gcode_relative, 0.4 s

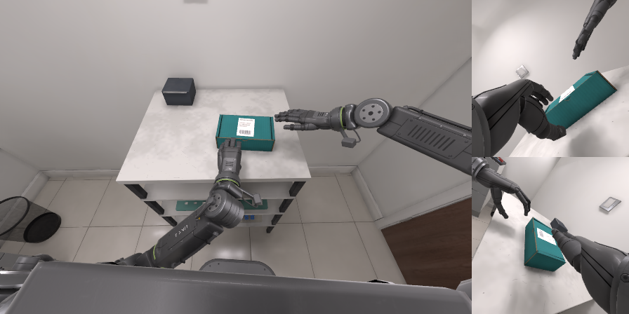R 516 -170 944, 11 25 -96, 47 84 27, 25, tips 46 87 63, 23 120 81, 4 129 86, -14 121 82, -34 103 71. L 449 21 921, 72 -1 -70, -70 1 -72, 50, tips 13 -8 105, 18 -70 105, 3 -71 105, -11 -71 102, -23 -73 92. Base. Camera 126 3 1354, 59 3 -81, 6 -100 0

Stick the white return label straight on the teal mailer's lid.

M2
